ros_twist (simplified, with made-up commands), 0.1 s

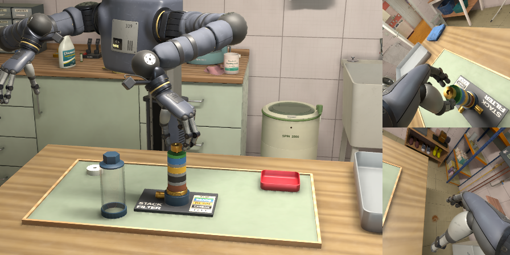R 594 7 241, 0 0 -100, 100 0 0, 96, tips 15 -12 123, 21 106 124, 4 106 125, -13 107 122, -28 104 102. L 528 542 184, 0 0 -100, 9 -100 0, 38, tips 15 -20 124, 24 -73 125, 6 -73 125, -10 -41 62, -22 -40 56. Base. Camera 1605 1353 693, -77 -55 -33, -58 81 0

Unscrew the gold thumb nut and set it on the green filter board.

right_twist: {linear: {x: 0.000, y: 0.000, z: 0.000}, angular: {x: 0.00, y: 0.00, z: 0.00}}
right_gripper: {position: 0.096}
right_thumb: {thumb_x: 0.000, thumb_y: 0.000, thumb_z: 0.000}
right_index: {index_x: 0.000, index_y: 0.000, index_z: 0.000}
right_middle: {middle_x: 0.000, middle_y: 0.000, middle_z: 0.000}
right_ring: {ring_x: 0.000, ring_y: 0.000, ring_z: 0.000}
right_little: {little_x: 0.000, little_y: 0.000, little_z: 0.000}
left_twist: {linear: {x: 0.000, y: 0.000, z: 0.000}, angular: {x: -0.02, y: 0.00, z: -2.01}}
left_gripper: {position: 0.038}
left_thumb: {thumb_x: 0.000, thumb_y: 0.000, thumb_z: 0.000}
left_index: {index_x: 0.000, index_y: 0.000, index_z: 0.000}
left_middle: {middle_x: 0.000, middle_y: 0.000, middle_z: 0.000}
left_ring: {ring_x: 0.000, ring_y: 0.000, ring_z: 0.000}
left_little: {little_x: 0.000, little_y: 0.000, little_z: 0.000}
cmd_vel: {linear: {x: 0.000, y: 0.000}, angular: {z: 0.00}}
